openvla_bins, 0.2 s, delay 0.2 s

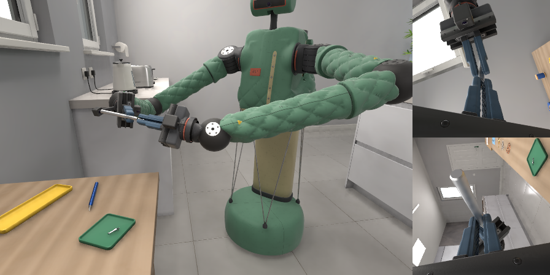R -221 -61 677, 42 31 -85, -15 95 27, 9. L -178 -49 658, -96 -20 20, -26 93 -27, 5. Camera 348, -1 -95 -31

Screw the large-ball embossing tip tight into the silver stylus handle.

128 128 128 128 128 128 0 128 128 128 74 117 138 0
